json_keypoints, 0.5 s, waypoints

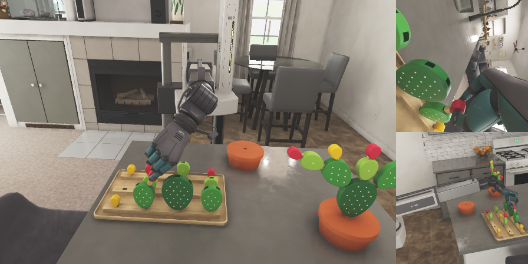R 878 -223 133, -8 -61 -79, 98 -18 4, 0, tips 15 32 122, 16 60 122, 7 32 70, -8 29 64, -16 31 56. Base. Camera 1416 -187 507, -89 12 -43, 13 99 2
{"arm": {"points": [887.5, -149.6, 227.5, 867.8, -221.4, 132.8, 887.4, -225.1, 133.7], "thumb": [14.7, 32.2, 122.0], "index": [16.1, 60.0, 121.7], "middle": [6.8, 32.5, 69.5], "ring": [-7.9, 29.0, 64.3], "little": [-16.5, 31.0, 56.1]}, "base": [0.0, 0.0, 0.000]}

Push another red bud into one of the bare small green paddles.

{"arm": {"points": [885.6, -159.1, 228.7, 866.8, -227.2, 131.2, 886.4, -230.9, 132.0], "thumb": [16.6, 46.2, 117.6], "index": [17.9, 48.1, 118.0], "middle": [6.8, 32.5, 69.4], "ring": [-8.2, 29.4, 62.4], "little": [-15.8, 31.0, 57.2]}, "base": [0.0, -0.1, 0.000]}
